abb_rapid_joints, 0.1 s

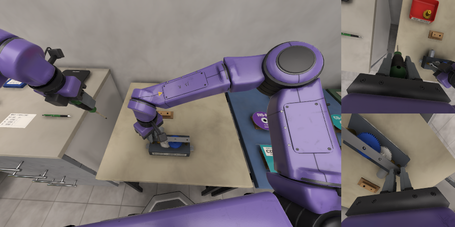R joints 120 13 68 108 92 81 -157, 383 29 97, 0 0 -100, -62 78 0, 16. L joints 153 60 51 119 83 94 11, 460 235 254, 30 -7 -95, -20 -98 0, 35. Torso joints 667. Base. Head -8 52. Camera 125 -11 576, 61 -9 -79, -15 -99 0
T_ROB_R: MoveAbsJ [119.8,12.7,67.7,107.8,91.8,81.0,-157.2], vmax, fine, tool0;
T_ROB_R: g_MoveTo 16.0;
T_ROB_L: MoveAbsJ [152.8,60.2,50.7,119.4,83.1,94.0,10.9], vmax, fine, tool0;
T_ROB_L: g_MoveTo 35.4;
Set_torso [666.7];
Set_base [0.0,0.0,0.0];
Set_head [-8.4,52.0];

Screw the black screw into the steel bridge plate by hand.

T_ROB_R: MoveAbsJ [119.8,12.7,67.7,107.7,91.7,81.1,-151.3], vmax, fine, tool0;
T_ROB_R: g_MoveTo 8.0;
T_ROB_L: MoveAbsJ [152.8,60.1,50.8,119.4,83.1,94.0,10.9], vmax, fine, tool0;
T_ROB_L: g_MoveTo 25.5;
